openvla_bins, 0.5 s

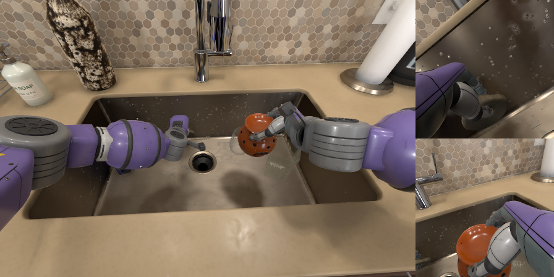R 145 -31 485, -51 21 84, 57 -64 51, 65, tips 17 2 124, 20 78 125, 5 88 126, -13 89 122. L -91 -26 728, -3 28 96, 4 96 -28, 6, tips 15 -36 125, 21 -58 126, 4 -57 126, -13 -57 122. Base. Head 0 48. Camera 613, 0 -67 -74

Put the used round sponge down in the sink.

128 128 128 128 128 128 135 128 128 128 128 128 128 128 128 128 128 128 128 129 157 148 128 128 128 0 128 128 128 128 129 128 128 128 128 128 128 128 128 128 128 128 128
